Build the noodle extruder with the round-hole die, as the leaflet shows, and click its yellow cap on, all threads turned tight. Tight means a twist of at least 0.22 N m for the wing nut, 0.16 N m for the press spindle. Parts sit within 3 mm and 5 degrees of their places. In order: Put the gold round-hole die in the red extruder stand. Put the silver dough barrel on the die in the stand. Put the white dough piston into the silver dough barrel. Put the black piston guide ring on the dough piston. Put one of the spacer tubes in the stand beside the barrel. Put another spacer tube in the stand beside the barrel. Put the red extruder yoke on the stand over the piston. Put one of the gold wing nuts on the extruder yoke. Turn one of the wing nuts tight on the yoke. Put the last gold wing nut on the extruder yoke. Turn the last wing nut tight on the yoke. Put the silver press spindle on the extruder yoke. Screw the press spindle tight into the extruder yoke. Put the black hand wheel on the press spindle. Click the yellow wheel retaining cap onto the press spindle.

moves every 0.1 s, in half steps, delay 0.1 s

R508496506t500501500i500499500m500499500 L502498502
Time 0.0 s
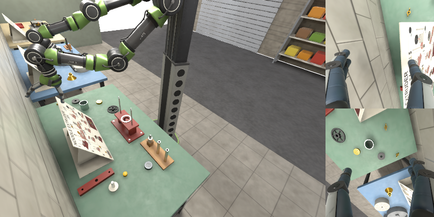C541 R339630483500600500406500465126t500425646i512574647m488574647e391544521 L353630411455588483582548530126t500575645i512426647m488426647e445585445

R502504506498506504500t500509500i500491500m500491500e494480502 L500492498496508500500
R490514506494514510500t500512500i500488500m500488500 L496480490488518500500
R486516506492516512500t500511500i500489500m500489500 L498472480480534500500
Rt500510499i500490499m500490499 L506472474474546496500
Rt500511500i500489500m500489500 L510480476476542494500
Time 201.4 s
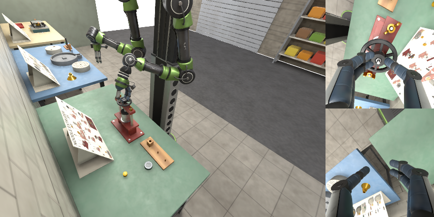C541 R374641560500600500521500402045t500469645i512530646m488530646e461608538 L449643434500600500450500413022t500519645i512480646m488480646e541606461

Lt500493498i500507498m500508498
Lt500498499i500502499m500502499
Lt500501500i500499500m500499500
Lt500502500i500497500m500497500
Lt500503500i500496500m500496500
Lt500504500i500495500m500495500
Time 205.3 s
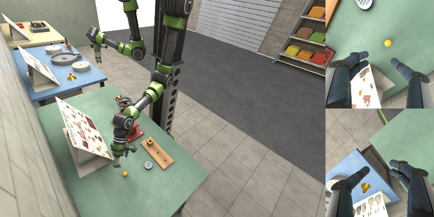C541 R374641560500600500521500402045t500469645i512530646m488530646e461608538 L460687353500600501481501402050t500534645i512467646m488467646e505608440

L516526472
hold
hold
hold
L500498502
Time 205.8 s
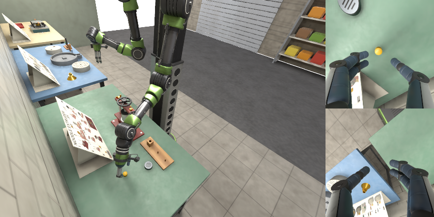C541 R374641560500600500521500402045t500469645i512530646m488530646e461608538 L462692348500600500483500401050t500534645i512467646m488467646e504607437

hold
hold
L498498502
hold
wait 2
L502520502t500496500i500505500m500505500
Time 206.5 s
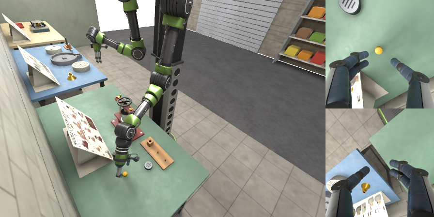C541 R374641560500600500521500402045t500469645i512530646m488530646e461608538 L462692348500600500483500401050t500534645i512467646m488467646e504607437

L504540502
L504556502t500496500
L504560500t500496500i500505500m500505500
L502552500t500496500i500505500m500505500
L502540502t500496500i500505500
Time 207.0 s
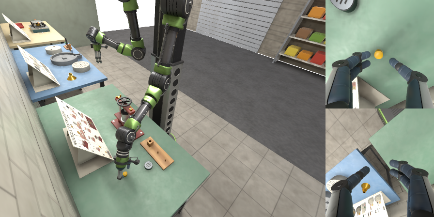C541 R374641560500600500521500402045t500469645i512530646m488530646e461608538 L462702348500600500483500401039t500529645i512473646m488473646e501606432

L502522502t500496500i500505500m500505500
Lt500496500i500505500m500505500
Lt500496500i500505500
Lt500496500i500505500m500505500
Lt500496500i500505500m500504500
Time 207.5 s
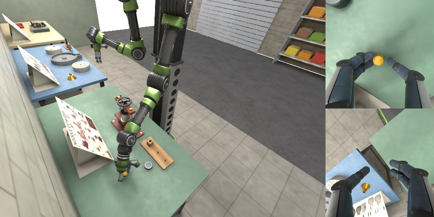C541 R374641560500600500521500402045t500469645i512530646m488530646e461608538 L462706348500600500483500401026t500523645i512480646m488479646e500605430

Lt500496500i500505500m500504500
Lt500496500i500505500m500505500
Lt500496500i500505500
Lt500501500i500501500m500505500
Lt500493498i500505498m500505498
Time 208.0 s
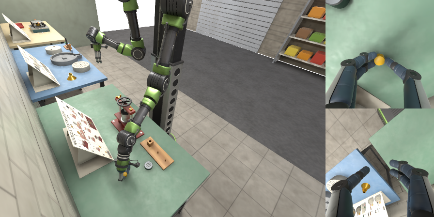C541 R374641560500600500521500402045t500469645i512530646m488530646e461608538 L462706348500600500483500401017t500519646i512485647m488484647e500605430

Lt500485494i500511496m500510496
Lt500478490i500515493m500514493
Lt500480491
L500486502i500516493m500516493
L498466506
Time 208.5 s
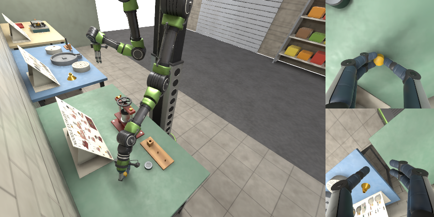C541 R374641560500600500521500402045t500469645i512530646m488530646e461608538 L462705348500600500483500401013t500516644i512486646m488485646e500605431

L492442520500502500500
L484422540
L476412560500504500500
L468410576500506500500
L464414586500506500500
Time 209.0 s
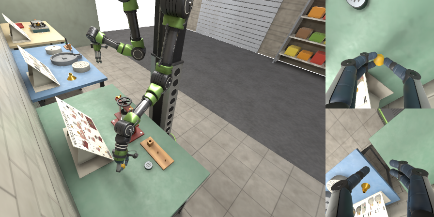C541 R374641560500600500521500402045t500469645i512530646m488530646e461608538 L458690357500600500481500402013t500516644i512486646m488485646e506609444

L460416590500506500500
L460418594
L462420596502506500500
L468420598502506500500
L472420598502506500500
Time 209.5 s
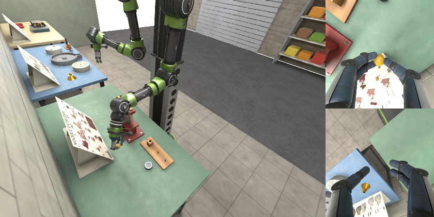C541 R374641560500600500521500402045t500469645i512530646m488530646e461608538 L450672377500600499477499403013t500516644i512486646m488485646e514610456

L478418600
L482418600502504500500
L490418602502506500500
L494420602502506500500
L500420602502506500500
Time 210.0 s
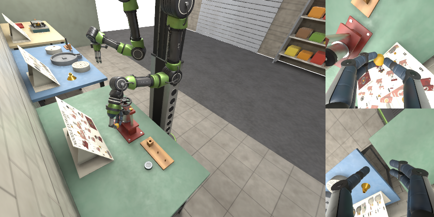C541 R374641560500600500521500402045t500469645i512530646m488530646e461608538 L446654399500600499473499404013t500516644i512486646m488485646e522610462

L506420602502506500500
L510420602
L514422604502504500500
L516428604502504500500
L514438602502506500500
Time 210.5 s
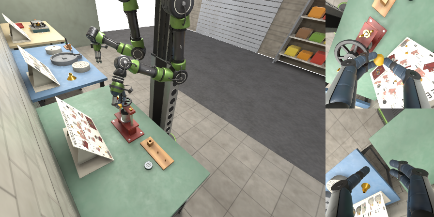C541 R374641560500600500521500402045t500469645i512530646m488530646e461608538 L447637421499600499469499405013t500516644i512486646m488485646e531609462

L512466588
L510500564
L506520538502502498500
hold
hold
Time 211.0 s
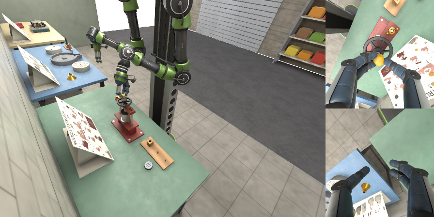C541 R374641560500600500521500402045t500469645i512530646m488530646e461608538 L449635434500600500467500406013t500516644i512486646m488485646e536608460

hold
hold
L502502500
L504506500
L504508502
L504512502500500502500
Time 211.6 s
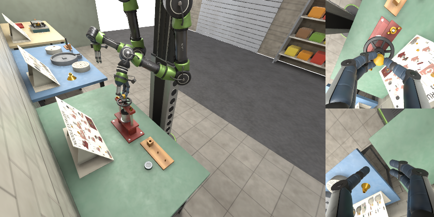C541 R374641560500600500521500402045t500469645i512530646m488530646e461608538 L449636434500600500467500406013t500516644i512486646m488485646e536608460

L504512500
L502514500t500483493i500517493m500517493
L502514500
L502514502
L502518500
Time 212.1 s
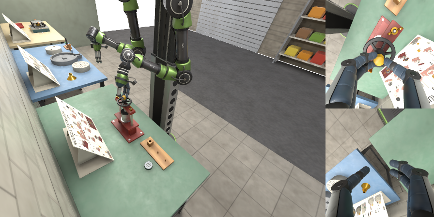C541 R374641560500600500521500402045t500469645i512530646m488530646e461608538 L450638434499600500467500406013t500516644i512486646m488485646e538607460

L500518500
L500514500
L500518500
L500520500
L500520500
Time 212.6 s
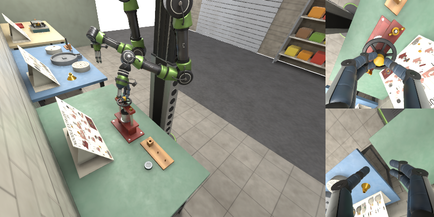C541 R374640560499600499521500402045t500469645i512530646m488530646e461608538 L450640434499600500467500406013t500517644i512487645m488486645e538607460

L500500498t500481492i500515495m500515495
hold
hold
L500502500
hold
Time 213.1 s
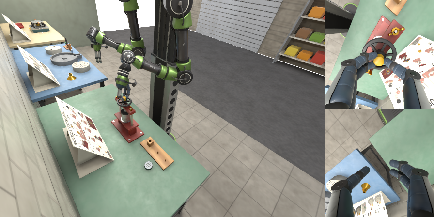C541 R374641560500600500521500402045t500469645i512530646m488530646e461608538 L450640434500600500467500406013t500516644i512486646m488485646e538607460

hold
L500498500
L500494500
hold
Li500516493m500516493
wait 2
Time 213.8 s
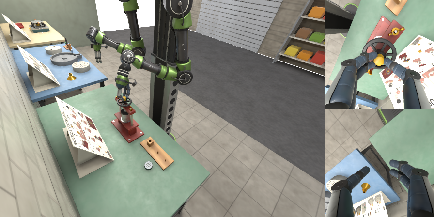C541 R374640560500600500521500402045t500469645i512530646m488530646e461608538 L450640434500600501467500406013t500517644i512487646m488485646e538607460

L502500500500500500500
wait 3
L500498500t500488495i500510496m500510496
L500496500t500498499i500502499m500502499
L500494500t500501500i500499500m500499500
Lt500503500i500498500m500498500
Lt500503500i500497500m500497500
Lt500506500i500492500m500493500
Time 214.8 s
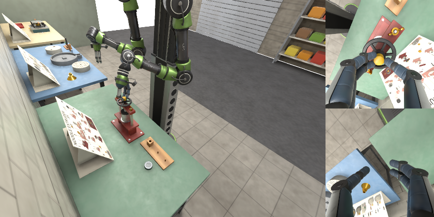C541 R374641560500600500521500402045t500469645i512530646m488530646e461608538 L450639434500600500467500406019t500519644i512484647m488482647e538607460

Lt500515501i500481500m500484500
Lt500518501i500477500m500481500
Li500484500
hold
Li500498500
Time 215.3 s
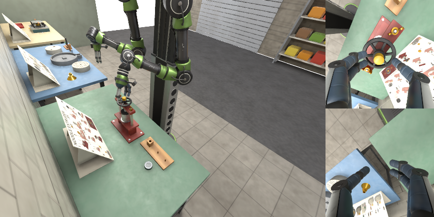C541 R374641560500600500521500402045t500469645i512530646m488530646e461608538 L449639434500600500467500406058t500538645i512462647m488463647e538607460

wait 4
L500498500
L502490500
L502472498498496500500
L506456486498490500500
L516448458500480500500
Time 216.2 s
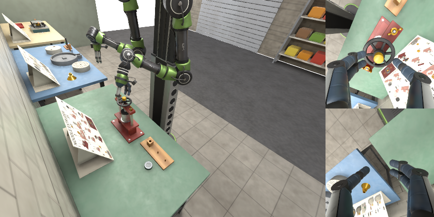C541 R374641560500600500521500402045t500469645i512530646m488530646e461608538 L450635433500600500469500405059t500539645i512462647m488462646e536608460

L524448430500470500500
L532450408500462500500
L536454398500458500500
L536458398498460500500
L534464408498464498500
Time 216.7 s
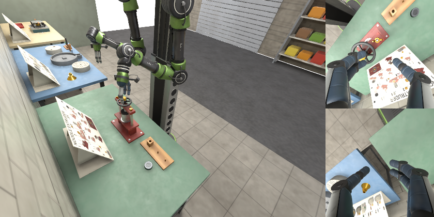C541 R374641560500600500521500402045t500469645i512530646m488530646e461608538 L456625415499600501495500400059t500539645i512462647m488462646e527609463

L528470424498470498500
L522478446498478498500
L512486470
L506494488498494500500
hold
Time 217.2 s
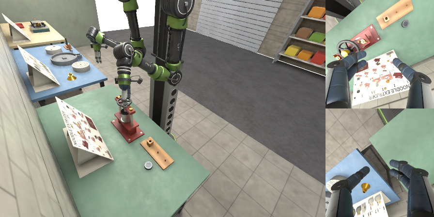C541 R374641560500600500521500402045t500469645i512530646m488530646e461608538 L460620403500600500510500400059t500539645i512462647m488462646e520610461

hold
hold
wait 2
L504500502
hold
hold
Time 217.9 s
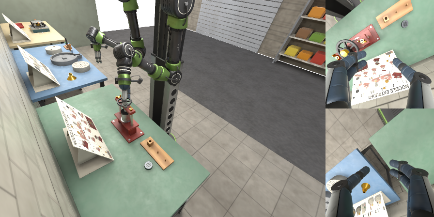C541 R374641560500600500521500402045t500469645i512530646m488530646e461608538 L460620403500600499510499401059t500539645i512462647m488462646e520610461

hold
hold
hold
hold
hold
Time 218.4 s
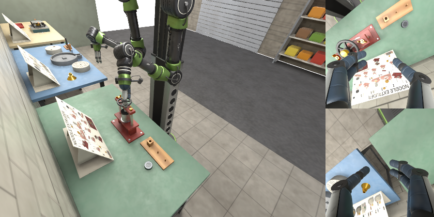C541 R374641560500600500521500402045t500469645i512530646m488530646e461608538 L460620403500600499510499401059t500539645i512462647m488462646e520610461

hold
hold
hold
hold
hold
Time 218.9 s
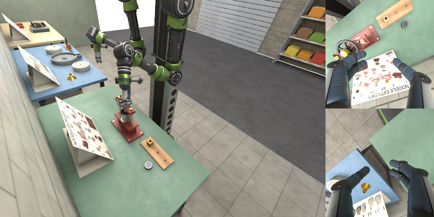C541 R374641560500600500521500402045t500469645i512530646m488530646e461608538 L460620403500600499510499401059t500539645i512462647m488462646e520610461

done
